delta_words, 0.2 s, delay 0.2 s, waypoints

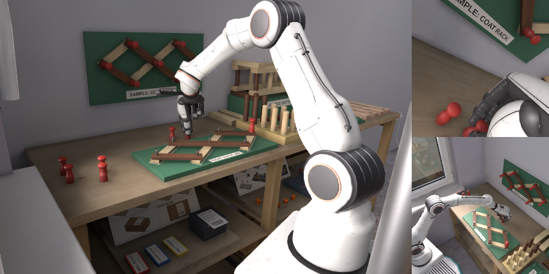R -62 401 1207, 10 99 10, -13 -9 99, 5, tips 22 50 176, 34 76 178, 9 77 178, -14 57 92, -30 56 83. Base. Camera 444, 1 34 94, 100 -3 0

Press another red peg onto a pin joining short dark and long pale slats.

R right 15 up 49 tipaway 0 close 5t501515495i498494498m500491496r500500493l501501495 B500500500
